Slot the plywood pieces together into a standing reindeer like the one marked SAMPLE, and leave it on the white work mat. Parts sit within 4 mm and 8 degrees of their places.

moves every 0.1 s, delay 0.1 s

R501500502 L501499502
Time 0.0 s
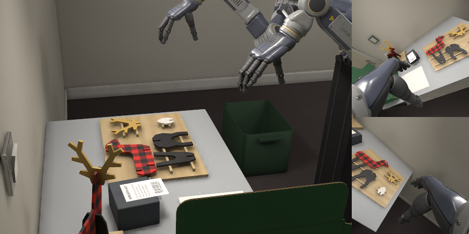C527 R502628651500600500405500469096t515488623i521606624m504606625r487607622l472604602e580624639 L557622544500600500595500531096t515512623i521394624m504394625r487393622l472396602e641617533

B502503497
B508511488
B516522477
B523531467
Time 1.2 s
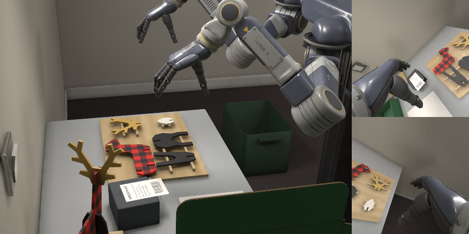C527 R481628649500600500400500501096t515488623i521606624m504606625r487607622l472604602e551624612 L498622529501600500600499499096t515512623i521394624m504394625r487393622l472396602e575617492

B514519479
B507509489
hold
hold
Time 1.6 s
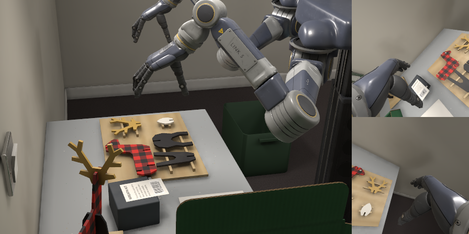C527 R479628649500600500400500505096t515488623i521606624m504606625r487607622l472604602e547624609 L491622529501600500600499495096t515512623i521394624m504394625r487393622l472396602e566617489

hold
hold
hold
hold
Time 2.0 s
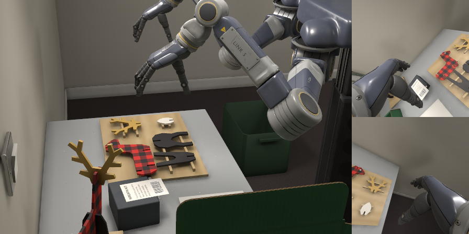C527 R479628649500600500400500505096t515488623i521606624m504606625r487607622l472604602e547624610 L491622529500600500600500495096t515512623i521394624m504394625r487393622l472396602e566618489

hold
hold
hold
Li499500500m500510500r500504501
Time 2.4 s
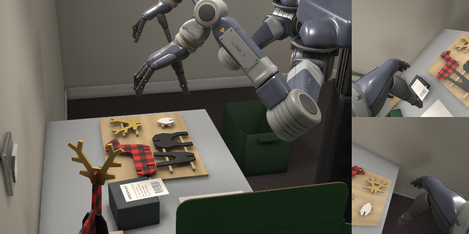C527 R479628650500600500400500505096t515488623i521606624m504606625r487607622l472604602e547624609 L492622529500600500600500495096t515512623i521394624m504394625r487393622l472396602e566617489

Li497500500m500534493r500524499l501512505
Li495500500m501555471r501558481l504543504
Li495500500m502549457r502559455l507563480
L501499501m502527462r503538450l506550456
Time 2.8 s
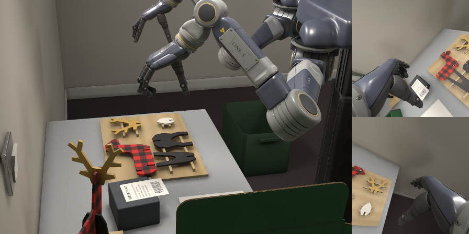C527 R479628649500600500400500505096t515488623i521606624m504606625r487607622l472604602e547624609 L491622529500600500600500495075t515512623i516395624m505449599r488450603l476440605e566617489

Lm501508480r501510465l503522458
Lm500502492r501501486l500502476
Lm500500495r500500495l500499494
Lm500500496l501500498
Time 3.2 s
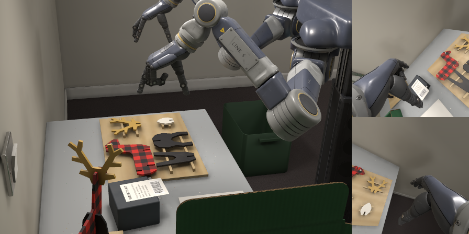C527 R479628649500600500400500505096t515488623i521606624m504606625r487607622l472604602e547624609 L491622529500600500600500495072t515512623i515395624m506457577r490460567l478462562e566617489

R500500500t500508501i500492501m500492500r500492500l500494503 L500501503500501500500t500492502i500514502r500500499l501499498
R499499499499500500500t500512501i500488501m500488500r500488500l500491505 L498505506500504500500t500488502i500517502
R497499497497500500500t500512501i500487501m500488500r500488500 L494510510500509500500t500488501i500515501
R495498494495501500500t500512500i500489500m500488500r500488500l501494503 L489516515500514499500t500489500i500509500l500500499
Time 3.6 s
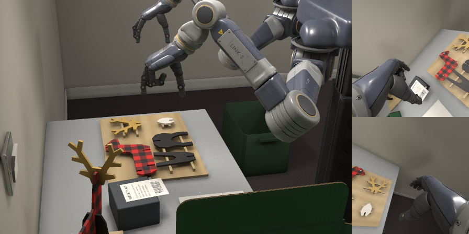C527 R478628649500600499400500505084t515497624i521595626m504597625r488597622l472598606e547624610 L490624531501600500600499490055t515503625i515409626m506457575r490460567l479461560e565618489

R493498492494501500500t500512500i500489500m500488500r500488500l501491503 L484522520501518499500t500491500i500504500
R491498491493501500500t500512500i500490500m500488500r500488500l501490502 L480527525501521500500t500499500i500502500
R490497490492501500500t500512500i500489500m500488500r500488500l500490501 L479530527501524499500t500490500i501513499m500500498r500499498l500500498
R490497490492501500500t500504500i500499500m500499500r500495500l500493500 L479530528501525499500t500498500i500501500m500500499r500499500l501500500e479515515
